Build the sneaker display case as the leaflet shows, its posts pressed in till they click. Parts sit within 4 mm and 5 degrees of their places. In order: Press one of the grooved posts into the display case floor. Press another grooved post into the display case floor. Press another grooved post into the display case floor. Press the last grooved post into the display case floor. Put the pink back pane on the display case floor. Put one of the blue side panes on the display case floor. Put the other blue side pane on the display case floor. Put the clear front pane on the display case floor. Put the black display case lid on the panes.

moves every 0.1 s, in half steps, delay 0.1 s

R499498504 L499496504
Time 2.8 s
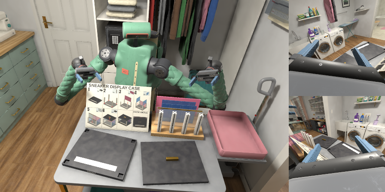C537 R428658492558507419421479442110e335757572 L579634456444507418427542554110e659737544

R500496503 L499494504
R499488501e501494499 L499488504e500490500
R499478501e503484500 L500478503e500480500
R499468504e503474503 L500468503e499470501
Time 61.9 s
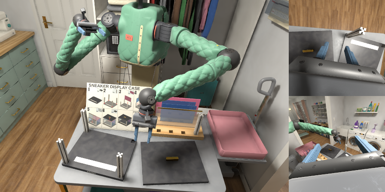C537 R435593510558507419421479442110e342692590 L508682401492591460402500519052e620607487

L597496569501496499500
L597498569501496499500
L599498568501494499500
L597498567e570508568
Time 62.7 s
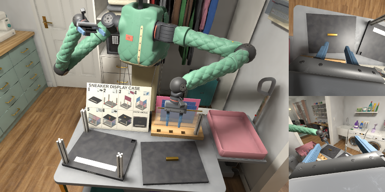C537 R435593510558507419421480442110e342692590 L549682429495592461401500513052e657611519

L596498568500496500500
L594498567501496499500
L597498567501494499500
L596498568
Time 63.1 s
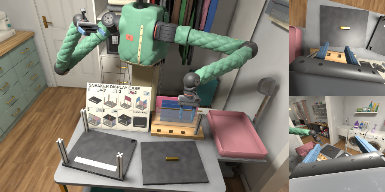C537 R435593511558507419421479442110e342692591 L569683443496592461400500509052e671615540

L591502567501496499500e541524607
L584508560e534524597
L566512547e524514573
L546510533500500500500e512504548
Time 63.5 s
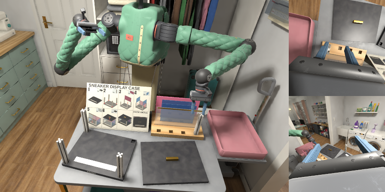C537 R435593511558507419421480442110e342692591 L588684456497592462400500506052e680620564

L520506517
hold
hold
hold
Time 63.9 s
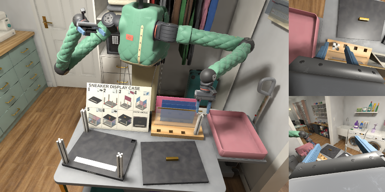C537 R435593510558507419421480442110e342693591 L594686460497592461400500507052e682621572

L500516503
L500538500
L499556496
L497556494
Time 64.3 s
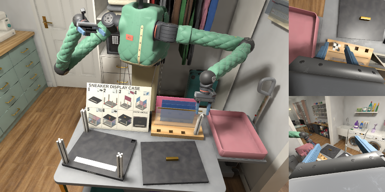C537 R435593511558507419421479442110e342692591 L594690460497592462400500506052e682620571

L497548494
L497534497
L499516501
hold
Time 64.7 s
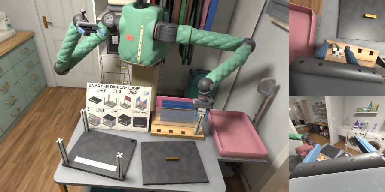C537 R435593510558507419421480442110e342692591 L594700458497592462400500506052e681619567

L500496503
L499496501500498500460
L499498501500498500460
L499498501500500500460
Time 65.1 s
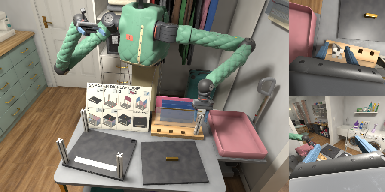C537 R435593511558507419421479442110e342692591 L594701458497592462400500506052e681619567

L500496503500500500463
hold
hold
L497492503
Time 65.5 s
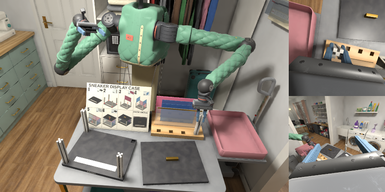C537 R435593510558507419421480442110e342692591 L594701458498592462400500505024e681619567

L497472503
L497450503
L487432502e499506496
L472426498499502499500
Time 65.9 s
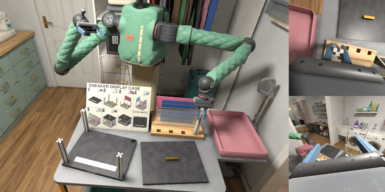C537 R435593510558507419421480442110e342692591 L594695458498592462400500506024e681619568

L442444491499504499500
L412474487500504500500
L391492483500506500500
L387496482500506500500
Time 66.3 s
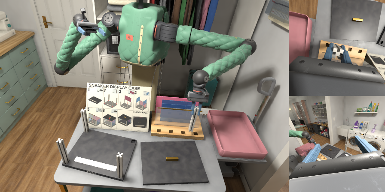C537 R435593511558507419421479442110e342693591 L580686455497592462400500508024e679618559

L388496483500506500500
L389494485500506500500
L389494485500506500500e436482388
Re504502501 L389494485499506501500e429478389
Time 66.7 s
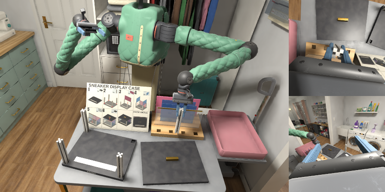C537 R435593510558507419421480442110e342692591 L557686451496592462401500512024e669615537

L389496485499506501500
L391496483500506500500
L391496483500506500500
L389496485500506500500e411488405
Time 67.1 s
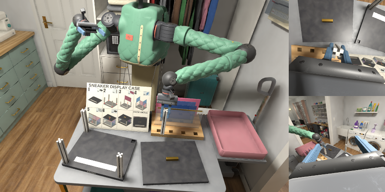C537 R435593510558507419421480442110e342692591 L534686447494592462401500516024e655611517

L391494483500506500500e407486409
L388494483500506500500e401486412
L388496483499506501500e400492419
L392500484e399496426
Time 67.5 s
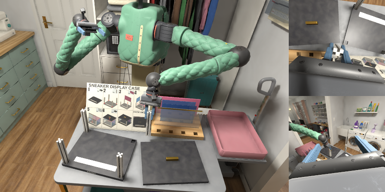C537 R435593510558507419421480442110e342692591 L512686443492593463402500520024e637609499

L408516486499504501500
L431536491500504500500
L460544498
L483536500
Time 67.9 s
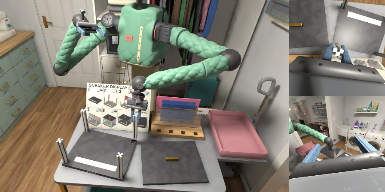C537 R435593510558507419421480442110e342692589 L494692440491592463403500523024e621609487

L497520503
L500504503
hold
hold
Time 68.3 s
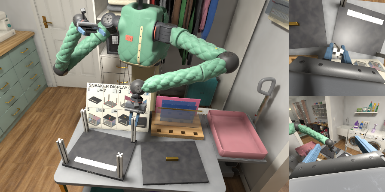C537 R435593511558507419421479442110e342692589 L493696440491592463403500523024e618612485

L499502501
L499504501
L499506501
L499504501
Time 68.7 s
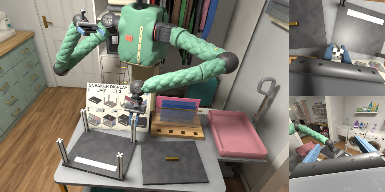C537 R435593510558507419421480442110e342692589 L493697439491592463403500523024e618612485

L500508503
L500510503
L499518504
L499526504
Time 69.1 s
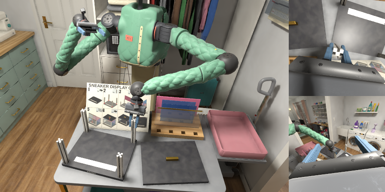C537 R435593510558507419421480442110e342692589 L493700439491592463403500523024e617613485

L500528503
L499532501
L499534501
hold
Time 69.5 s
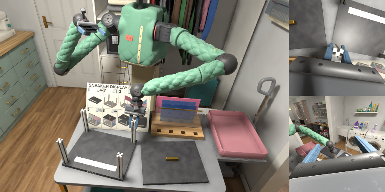C537 R435593511558507419421479442110e342692589 L493701440491592463403500523024e617615485

hold
hold
L500520503e487504493
L500506503
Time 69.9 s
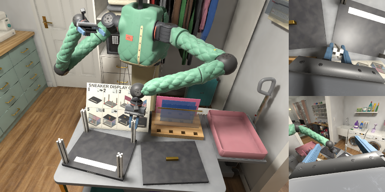C537 R435593511558507419421480442110e342693590 L493701439491592463403500523024e617615484

L499498501
L499490501
hold
hold
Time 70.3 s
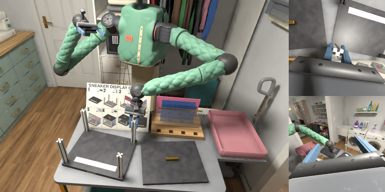C537 R435593510558507419421480442110e342693589 L493701439491592463403500523024e617614485

L497490506
hold
hold
hold
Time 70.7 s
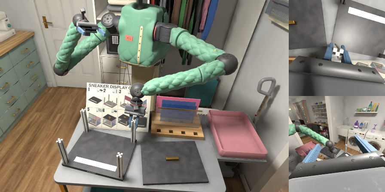C537 R435593510558507419421480442110e342692589 L493701439491592463403500523024e617614485

L500496503
L500500503499500501528
L500500503
hold
hold
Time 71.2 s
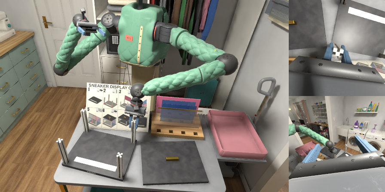C537 R435593511558507419421479442110e342692589 L493701439491592463403500523034e617614485

hold
hold
L499494501
L497472503
L499446504
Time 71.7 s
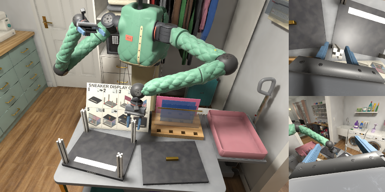C537 R435593510558507419421480442110e342692589 L493701439491592462403500523052e617614485

L504422507e503468503
L510412513500502500474
L520430522500512500500
L532462534499522499500
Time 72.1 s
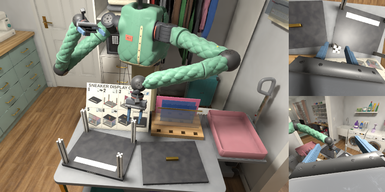C537 R435593510558507419421480442110e342692590 L494687440490592462403499524050e620608487

L546484545499532499500
L557494553501538499500
L564498560501540499500e573504557
L563498561500540500500
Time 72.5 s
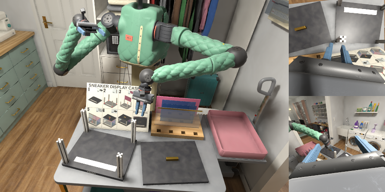C537 R435593510558507419421480442110e342692590 L503683448483592465410500543026e633608496

L560496561500538500500
L562498560501538499500
L563498561501540499500
L563498561500540500500
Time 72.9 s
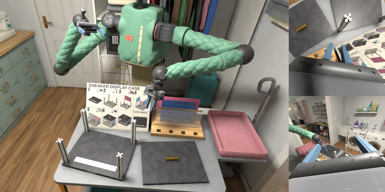C537 R435593511558507419421479442110e342692590 L516683461475592471426501567026e650610511

L563498561500540500500
L564498563501540499500
L564496563501540499500
L563496561500540500500
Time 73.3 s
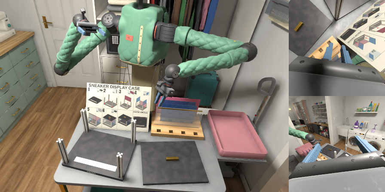C537 R435593510558507419421479442110e342692590 L530683473468592480448501585026e665614530

L566498564500540500500
L566498561501540499500
L564498563501540499500e534520586
L562498560501540499500e531522580
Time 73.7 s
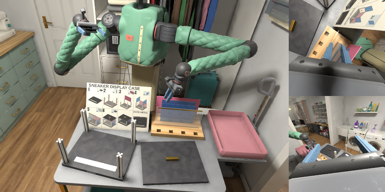C537 R435593511558507419421479442110e342692590 L544683486463592490474501597026e675617550

L554500553500540500500e522522569
L549500547500538500500
L554512550501524499500
L562524554501510499500
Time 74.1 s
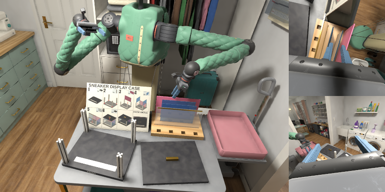C537 R435593511558507419421479442110e342693590 L556683496462592500502501600026e681622567

L554528550
L536522535
L516510518
hold
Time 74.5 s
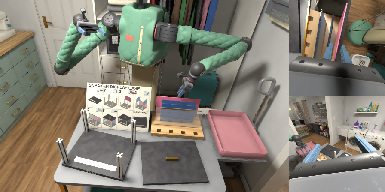C537 R435593511558507419421479442110e342693590 L566688506462592502506500600026e684623584

L499498501
hold
L500500503
L497514503
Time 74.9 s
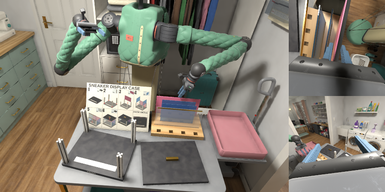C537 R435593510558507419421480442110e342693590 L567689506462593502506500600026e685623585

L494532503e495502476
L492546503
L492552503
L492544503
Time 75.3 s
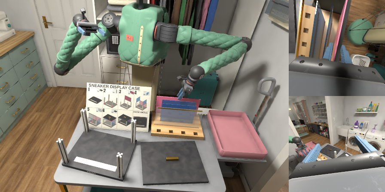C537 R435593511558507419421479442110e342693590 L566695506462593502506500600026e684624583

L494530503
L497516503
L499504504
hold
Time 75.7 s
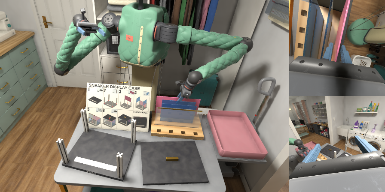C537 R435593510558507419421480442110e342693590 L565703506462593503506500600026e684622579

L497496503499500499474
L499496501
hold
hold
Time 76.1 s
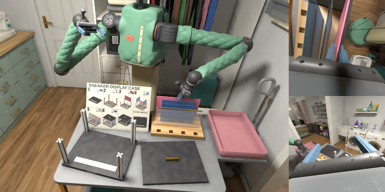C537 R435593510558507419421480442110e342693590 L565703506463593502506500600005e684622579

L500492503
L500472503
L499446504e499506504
L497416503e502508510
